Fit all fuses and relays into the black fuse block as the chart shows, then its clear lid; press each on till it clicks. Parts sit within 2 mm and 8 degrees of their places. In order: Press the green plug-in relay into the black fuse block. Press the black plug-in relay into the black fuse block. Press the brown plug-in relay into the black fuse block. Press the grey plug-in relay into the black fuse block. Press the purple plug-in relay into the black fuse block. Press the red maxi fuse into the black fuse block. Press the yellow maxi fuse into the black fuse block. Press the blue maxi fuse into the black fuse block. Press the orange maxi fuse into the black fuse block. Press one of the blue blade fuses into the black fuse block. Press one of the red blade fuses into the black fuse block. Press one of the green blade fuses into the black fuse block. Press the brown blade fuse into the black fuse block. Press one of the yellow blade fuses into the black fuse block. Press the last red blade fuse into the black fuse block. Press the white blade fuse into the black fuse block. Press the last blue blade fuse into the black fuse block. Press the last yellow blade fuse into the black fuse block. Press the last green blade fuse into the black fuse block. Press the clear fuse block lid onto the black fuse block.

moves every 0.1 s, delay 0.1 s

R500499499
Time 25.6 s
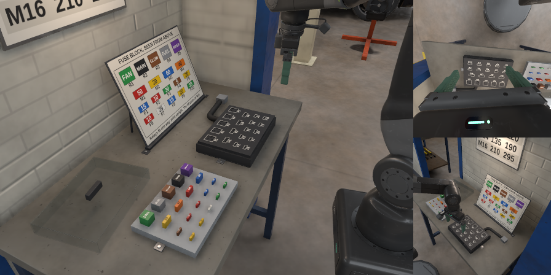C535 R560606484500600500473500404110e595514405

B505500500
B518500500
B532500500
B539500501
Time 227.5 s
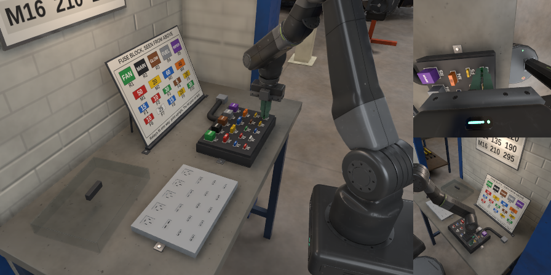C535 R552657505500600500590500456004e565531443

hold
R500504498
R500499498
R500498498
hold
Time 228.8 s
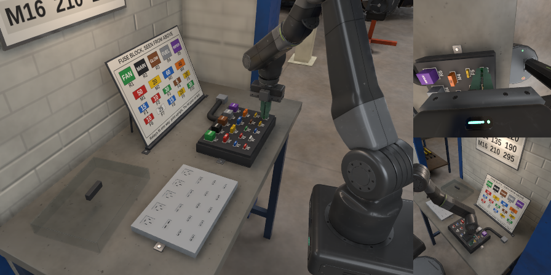C535 R551657505500600500590500456017e566530443

hold
R499494498
R496485496
R487481489
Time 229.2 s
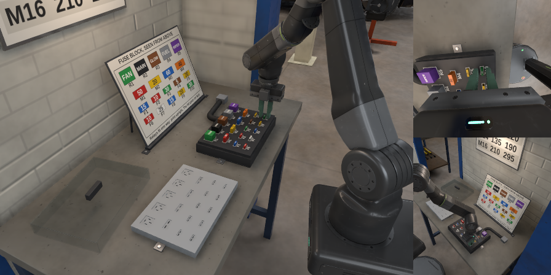C535 R551655504500600500590500456017e566529441

R473484479500499500500
R463489472500498500500
R459494469
R458498469500499501500
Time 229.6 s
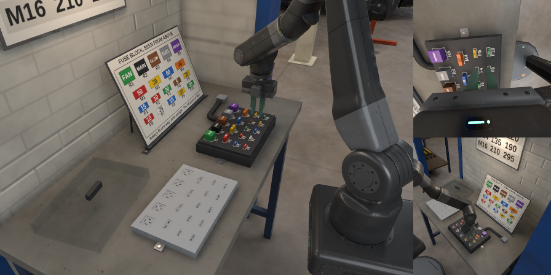C535 R538649495500600500590500457017e562526432

R458500468500498501500
R458500468500498500523
R458499468
R458499468499499501500
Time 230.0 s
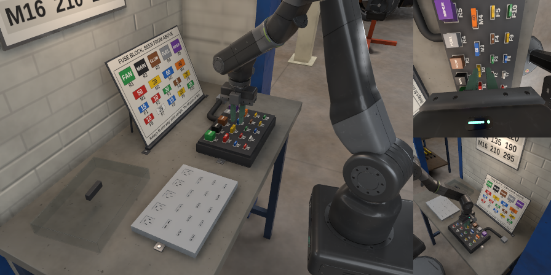C535 R520649481501600501591500459017e554526424

R458499468499498501500
R459499468
R458499468500499501500
R458499468500498501500
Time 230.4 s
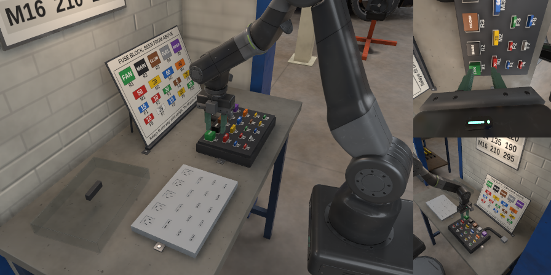C535 R501649468500600500592500461040e546527418

R459500468
R459500469500499500500
R458499469500499500500
R459499468499498500500
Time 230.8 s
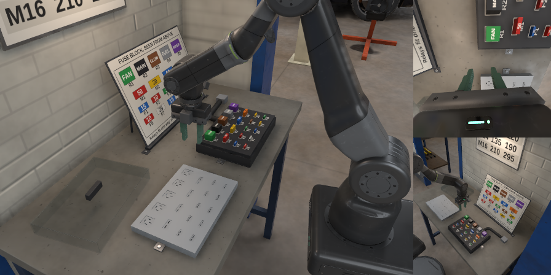C535 R482649454500600501593500463040e537530411

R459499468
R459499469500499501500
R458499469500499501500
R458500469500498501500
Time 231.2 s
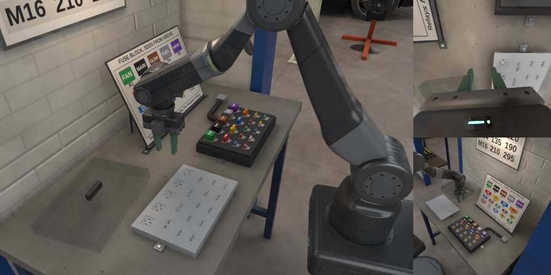C535 R464649440501600500594500465040e528535405

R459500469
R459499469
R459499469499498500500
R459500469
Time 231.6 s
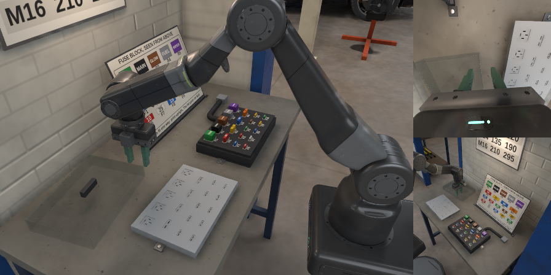C535 R445649426500600500594500467040e518543398

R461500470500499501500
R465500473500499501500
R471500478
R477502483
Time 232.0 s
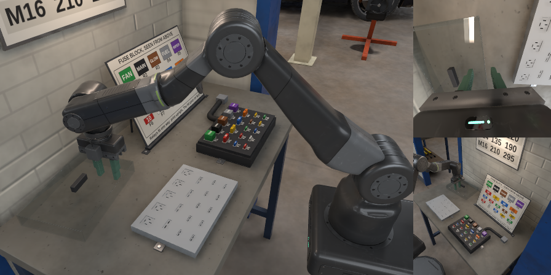C535 R428649414500600500595500469040e509553392

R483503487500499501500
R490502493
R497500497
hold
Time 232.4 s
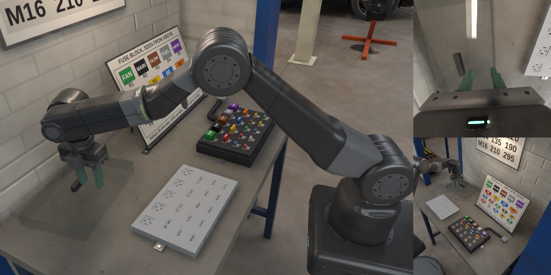C535 R422651409500600500595500469040e506557390

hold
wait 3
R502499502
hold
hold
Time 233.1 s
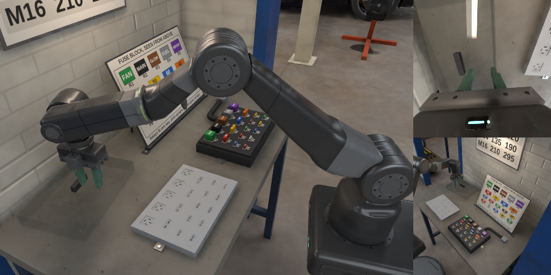C535 R422651409500600500595500470040e506557391

hold
B500501500
B504509500
B511521500
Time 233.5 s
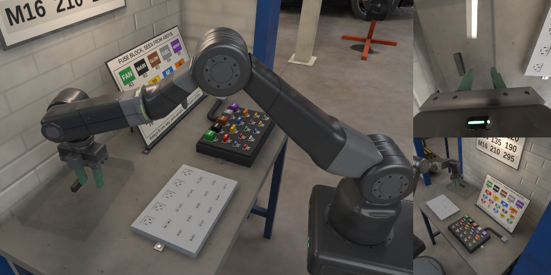C535 R421650409499600500595501470040e505557389

B516532500
B517534500
B513526500
B506512501
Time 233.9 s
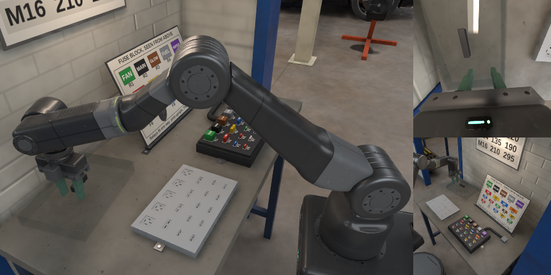C535 R410651397500600501595500470040e495557379

hold
hold
hold
hold
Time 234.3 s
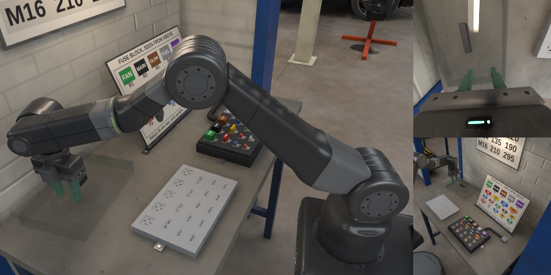C535 R411650397500600500595500470040e495557378

hold
hold
hold
R501499509
R500500519500499500500
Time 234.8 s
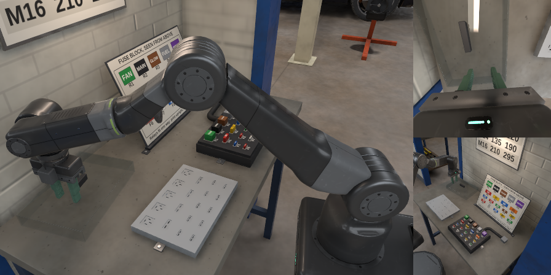C535 R411650399500600500595500470040e495557379

R499500528
R500500532500499500500
R500500530
R500500526500499500500
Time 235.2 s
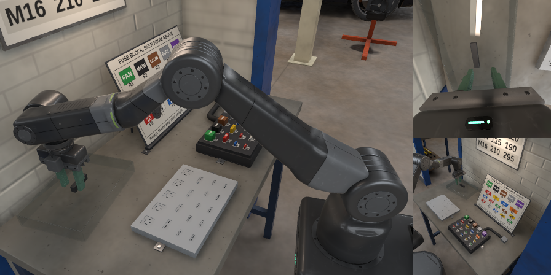C535 R410651411500600500596500471040e494560385

R500500520
R500500514500499500500
R500499507
hold
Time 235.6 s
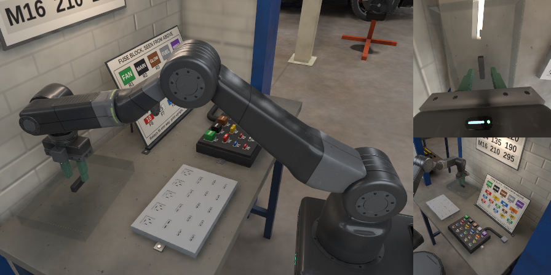C535 R409651417500600500596500472040e493562389

hold
R502499500
hold
R501503500
R501511499
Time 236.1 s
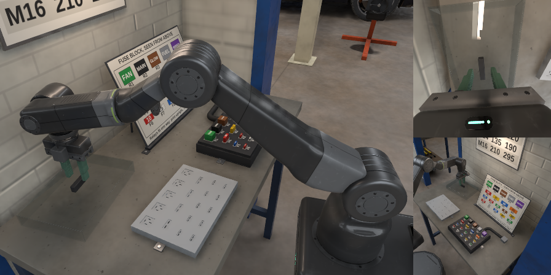C535 R410651417500600500596500472040e493562389

R501515499
R501513500
R501508500
R501503500
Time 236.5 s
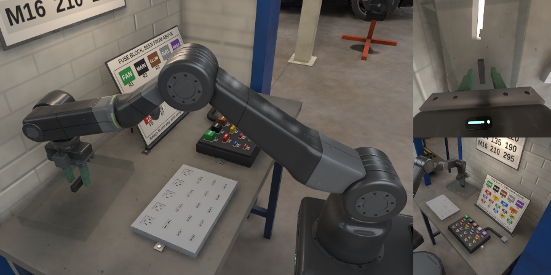C535 R410657417500600500596500472040e491564389

hold
R501499500500500501460
hold
hold
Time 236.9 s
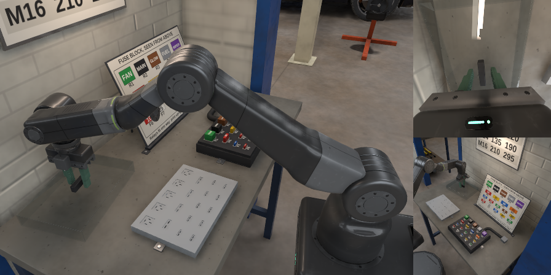C535 R409658417499600500596501472040e492564389

hold
hold
hold
R501498500
R502491500
